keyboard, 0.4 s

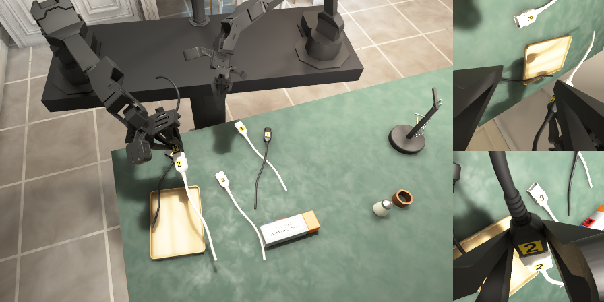R -138 660 421, 49 87 -2, 87 -49 5, 25. L -23 634 543, -16 77 -62, -6 -63 -77, 46. Camera 1644, 0 85 52, 100 1 0

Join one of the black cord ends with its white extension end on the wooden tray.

R> d11 f69 s69 k19 e3 j11 x5 L> d2 f37 s39 e13 l11
